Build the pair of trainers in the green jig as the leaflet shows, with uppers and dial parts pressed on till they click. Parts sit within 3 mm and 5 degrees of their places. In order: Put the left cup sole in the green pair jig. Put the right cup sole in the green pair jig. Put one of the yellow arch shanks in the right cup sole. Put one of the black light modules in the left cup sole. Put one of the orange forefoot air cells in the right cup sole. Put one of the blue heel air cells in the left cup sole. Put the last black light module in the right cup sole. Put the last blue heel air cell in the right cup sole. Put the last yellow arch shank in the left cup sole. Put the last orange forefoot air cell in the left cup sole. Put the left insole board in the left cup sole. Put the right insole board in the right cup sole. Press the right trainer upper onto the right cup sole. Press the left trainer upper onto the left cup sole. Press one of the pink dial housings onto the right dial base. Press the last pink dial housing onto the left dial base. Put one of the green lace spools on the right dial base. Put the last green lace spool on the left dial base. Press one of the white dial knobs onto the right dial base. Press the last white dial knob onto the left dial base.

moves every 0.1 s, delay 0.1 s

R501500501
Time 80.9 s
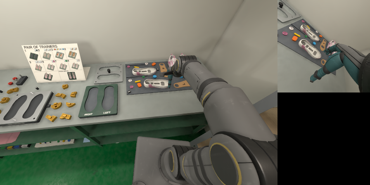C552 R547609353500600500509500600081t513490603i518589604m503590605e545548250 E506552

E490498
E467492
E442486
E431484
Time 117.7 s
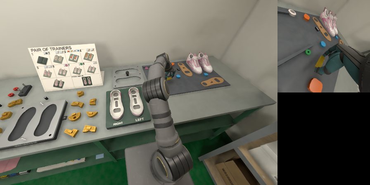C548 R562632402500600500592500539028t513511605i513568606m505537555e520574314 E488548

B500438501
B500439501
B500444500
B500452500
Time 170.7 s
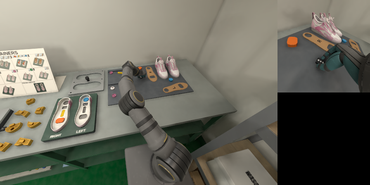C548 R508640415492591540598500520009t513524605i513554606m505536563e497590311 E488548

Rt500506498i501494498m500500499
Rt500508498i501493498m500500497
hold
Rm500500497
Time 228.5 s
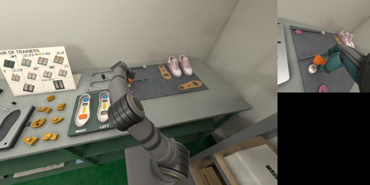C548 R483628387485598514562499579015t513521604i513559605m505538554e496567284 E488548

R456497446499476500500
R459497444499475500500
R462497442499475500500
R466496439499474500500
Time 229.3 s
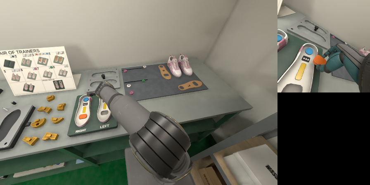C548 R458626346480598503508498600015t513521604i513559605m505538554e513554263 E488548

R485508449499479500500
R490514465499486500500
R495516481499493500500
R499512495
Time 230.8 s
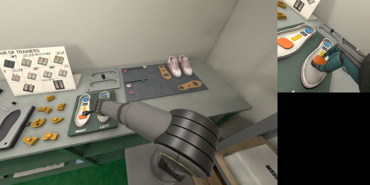C548 R452632329480598497484499599015t513521604i513559605m505538554e524551263 E488548

R501507500
R501509500501499499500
R500509500
R500508500
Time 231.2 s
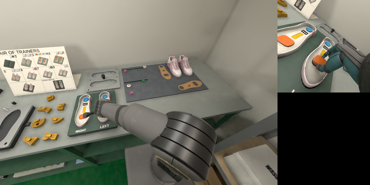C548 R453634329481598498483499599015t513521604i513559605m505538554e523551262 E488548

R501506501
R501503501
Rt501504499i500495499
Rt500502500i500498500
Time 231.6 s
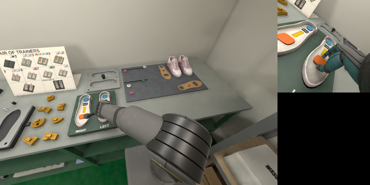C548 R453636329481598498483499599015t513521604i513559605m505538554e521552261 E488548

Rt500499500i500501500
Ri500501500
Rt499497500i500502500
hold
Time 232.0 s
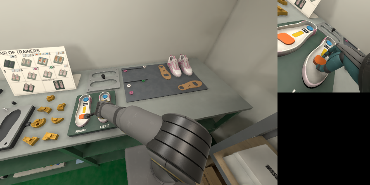C548 R453636329481598498483499598017t513520604i512561605m505538554e521552261 E488548

Rt500497500
hold
hold
Rt500497500
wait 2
R501496501
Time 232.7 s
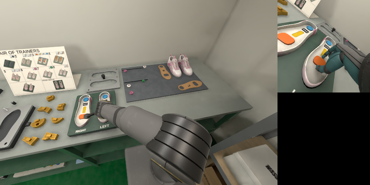C548 R453636329481598498483498598019t513518604i512562605m505538554e521552261 E488548

R500490501t499498501
R500482501m500499502
R501477501m500499505
R501483500m500500505
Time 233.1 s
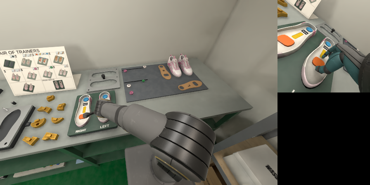C548 R452632329481598498483498598021t512516605i512562605m505537555e525551263 E488548

R501491500m500500505
Rm500500504
Rm500500502
Rm500500502
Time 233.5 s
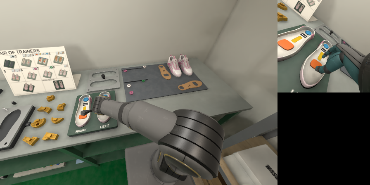C548 R452629329481598498483498598021t512516605i513562605m505537560e526550263 E488548

R501500501i500501500
Rt500497500i500504501
Rt500490501i500513501
Rt500480500i500520500
Rt500478499i500521498
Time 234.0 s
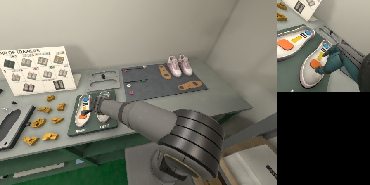C548 R453629329481598498483498598037t512506606i512575607m505537562e526550262 E488548

Rt501483497i501514497
hold
hold
Rt500498500i500503499
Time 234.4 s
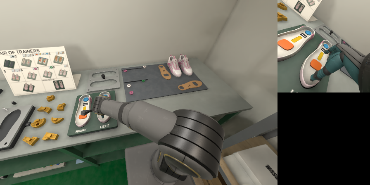C548 R453629329481598498483498598058t513490603i513586605m505537562e526550262 E488548

hold
hold
hold
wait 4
R504499512t500508501i500496501e498500506
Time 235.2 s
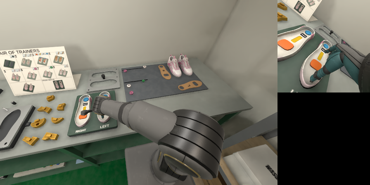C548 R453629329481598498483498598061t513489603i513588604m505537562e526550262 E488548

R508499524500499499500t500511498i500491499e498500512
R513499536t500514492i500488493e494501513
R515498542500498498500t500508493i500490490e487502509
R517498545t500504494i500497494e481504507
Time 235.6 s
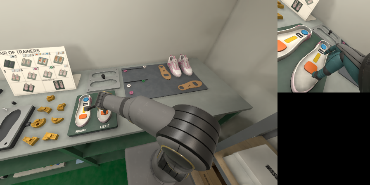C548 R455629335482598498482499598044t513501602i513578604m505537562e525550266 E488548

R523498552501498498500t500502498i499500500e480505513
R531498560501498498500t500509497i500493500m500500498
R540498565501498498500t500502499i500498499m500500501
R546498564501498498500t500506499i501493498m500500499
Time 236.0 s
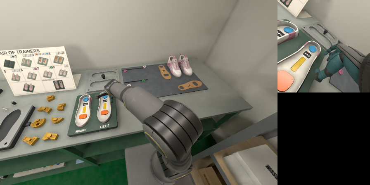C548 R462628353485599498479499598035t513507596i513573599m505537562e519552270 E488548

R551498560501498498500t500510499i501489498m500500497
R555497557501498498500t500513498i501487497m500500497
R560497552501498498500t499493500i499507499m500500502
R563498548501498498500m500500503
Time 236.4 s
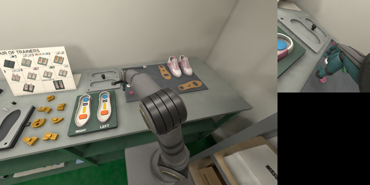C548 R479628375488599498477499597019t513517594i514561596m505537559e517554281 E488548

R566498542501498497500
R568498538
R570497533501498498500
R572498529501498498500e515511527
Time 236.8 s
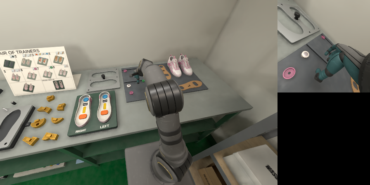C548 R502627391491600499474499597036t512506595i513572596m505537562e521557292 E488548

R574498524500498498500
R575498520500498498500
R576498515501498498500
R576498510501498498500
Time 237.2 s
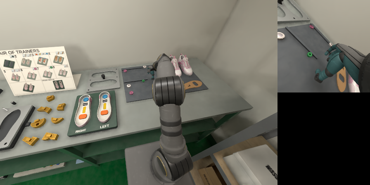C548 R531626401493600498471500596037t512505595i512573596m505537562e529562304 E488548

R576498505501499498500
R576498501500499498500
R576498496501498498500
R576498492501498498500t500499501i500502502
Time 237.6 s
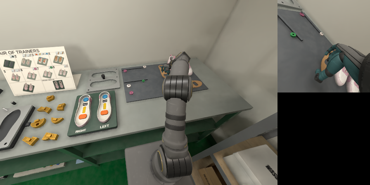C548 R555625403495600499470500595037t512505595i512573596m505537562e537566309 E488548

R576498487501498498500t500497504i500505505
R575498484500499498500e533517508
R572500481500499498500
R568504480500499498500t500498502
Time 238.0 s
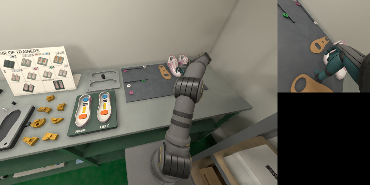C548 R586625398498600500467500594042t512503599i512578600m505537562e553573313 E488548

R552515484500499498500
R533527490
R515531496
R506527498
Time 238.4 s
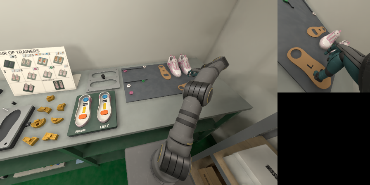C548 R602629393500600500466500594044t512501600i512578601m505537562e560577314 E488548

R501517499
hold
hold
hold
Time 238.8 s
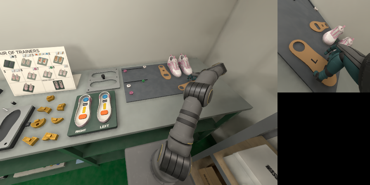C548 R604637393500600500466500594044t512501600i512578601m505537562e561579314 E488548

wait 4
R499500500
hold
hold
hold
R500505500
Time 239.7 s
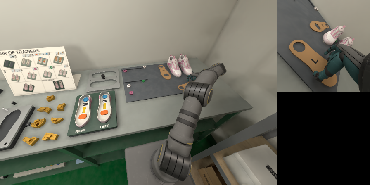C548 R604637393500600500466500594044t512501600i512578601m505537562e561579314 E488548

R500511500501499500500
R500516501
R500516501
R500510501
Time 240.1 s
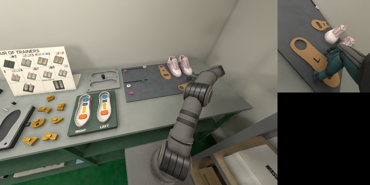C548 R604641393500600500465500594044t512501600i512578601m505537562e561579314 E488548

hold
hold
Rt500502498i500497497
Rt500505494i500495494
Ri500495494
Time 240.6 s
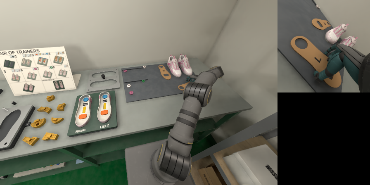C548 R604642393501600500466500594043t512501600i512577600m505537562e561580315 E488548

Rt500504499i500499501
Rt501504503i501496503m500500499
R499501500m500500497
Rt501505500i501494499
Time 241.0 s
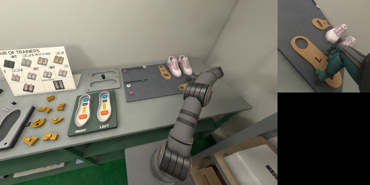C548 R604642393500600501465500594038t512505596i512574597m505537562e562580315 E488548

Rt500505499m500500497
Rm500500498
Rt500506499i500494499m500500498
R500502500m500500498
Rt501507500i501492499m500500497
hold
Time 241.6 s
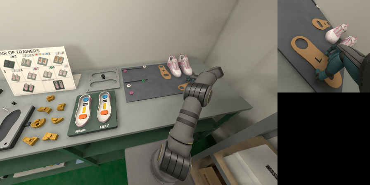C548 R604642393500600501465499594037t512506596i512573596m505537557e561580315 E488548

R500499500t501509500i501491499m500500498
R500496500
R500493500i501490499m500501498
R500490500
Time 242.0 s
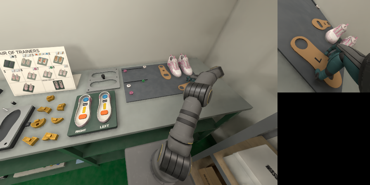C548 R604642393500600500465500594037t513506596i513573597m505537555e561580315 E488548

R500483500
R500477500
R500480500
hold
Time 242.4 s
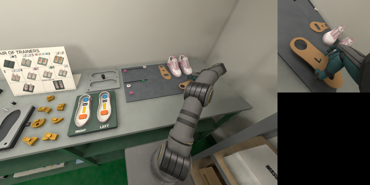C548 R604635393500600501465500594037t513505597i513572597m505538553e561579314 E488548

hold
hold
hold
B500504500
B500514500
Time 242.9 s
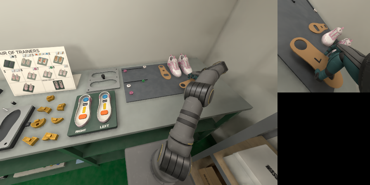C548 R604634393500600500465500594037t513505597i513572597m505538553e561578314 E488548

B500529500
R497498500500500500500 B500543500
B500552500
B500557500
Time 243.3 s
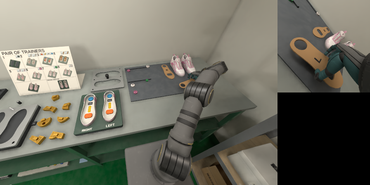C548 R603634393500600500465500594037t513505597i513572597m505538553e560578313 E488548

R500500500 B500558500
B500554500
B500545500
B500532500
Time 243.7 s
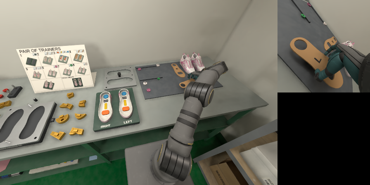C548 R604634393500600500465500594037t513505597i513572597m505538553e562578314 E488548

B500517500
hold
hold
hold
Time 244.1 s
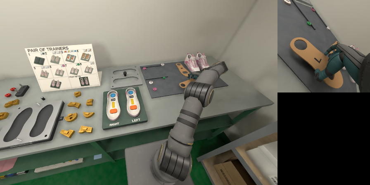C548 R604634393500600500466500594037t513505597i513572597m505538553e562578314 E488548

hold
R490498507500504500500
R479497516500509499500
R462495529500517499500
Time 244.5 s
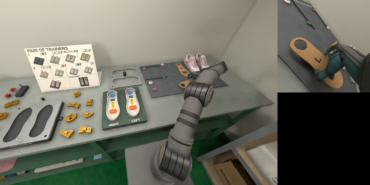C548 R603634393500600500466500594037t513505597i513572597m505538553e561578314 E488548

R448493537500523498500
R437492538501528498500
R431491533501530497500
R427491523500531497500
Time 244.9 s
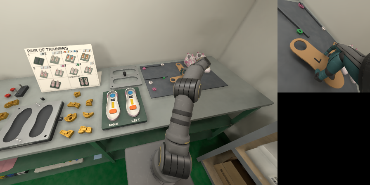C548 R586632405502600500492500600037t513505597i513572597m505538553e547574315 E488548

R424491513500532497500e428500495
R424490500500532497500e425504489
R424490489500532497500
R427490477499531497500
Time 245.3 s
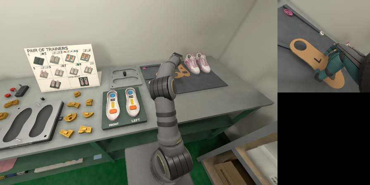C548 R560629410504600499530500595037t513505597i513572597m505538553e523572313 E488548

R431490469499531497500
R435491460498529498500
R439492454498528498500e452514466
R443493449497527498500e458514465
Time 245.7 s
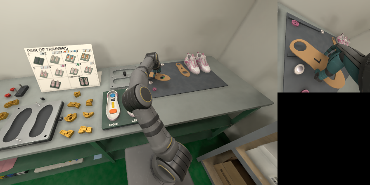C548 R535626400506600496563499578037t513505597i513572597m505538553e500576304 E488548

R446493446497526498500e464513464
R449493442497525499500e471510463
R452494440497524499500
R455495438497523499500
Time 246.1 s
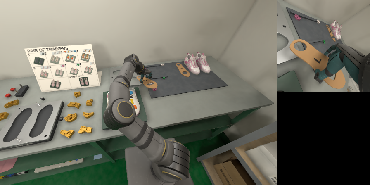C548 R515623382506600493584499554037t513505597i513572597m505538553e487580290 E488548

R457495437497522499500
R461500440496521500500
R467505447496518500500
R479512465497512500500
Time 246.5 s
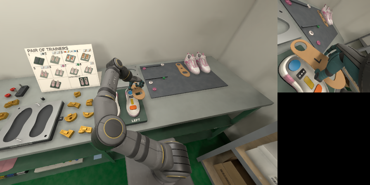C548 R497622357503599490596499526037t513505597i513572597m505538553e480582274 E488548

R490516483t499510499m500500499
R498513495
R501507499
hold
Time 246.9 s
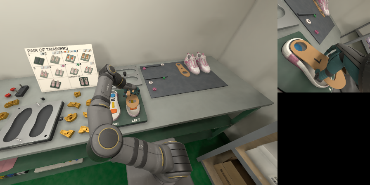C548 R493626350503599488598499519037t512506597i513572597m505538553e479584271 E488548

hold
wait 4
R502500501
hold
hold
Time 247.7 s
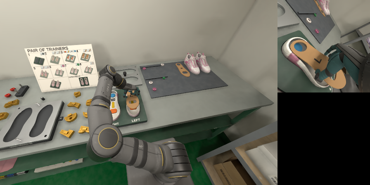C548 R493627350503599488598499519037t512506597i513572597m505538552e479584271 E488548

Rt501510499
hold
hold
R501502500508500503500
R501504500515501505500e497505475
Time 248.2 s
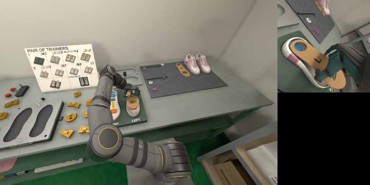C548 R493627350503599488598499519037t512506597i513572597m505538552e479584271 E488548

R501507499515501504500e496507476
R501510500
R501512501
R501512501
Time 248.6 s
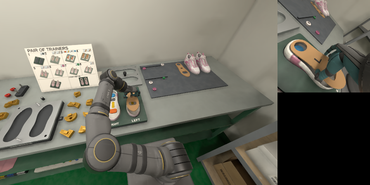C548 R493629351498600503598501518037t512506597i513572597m505538552e478586264 E488548

R501510500
R501508500
R501505501
Rt501507499i500493499
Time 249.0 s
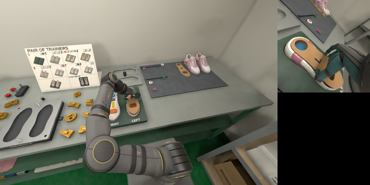C548 R493633351499600503598501518037t512506597i513572597m505538552e477587264 E488548

Rt500502500i500498500
Rt500499501i500501501
Rt500498502i500502502
Rt500498503i500503504m500500501
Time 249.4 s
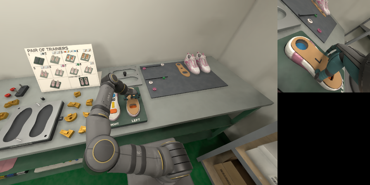C548 R493634351499600503598501518037t512505597i513572597m505538552e477587264 E488548

Rt500497504i500505505m500499504
Ri500504503m500500505
Rt500497501m500500505
Rt500498500m500500505
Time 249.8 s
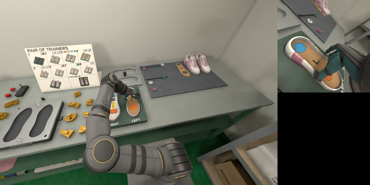C548 R493634351499600503598501518043t512502601i513578602m505537556e477587264 E488548

Rm500500504
Rm500499504
hold
hold
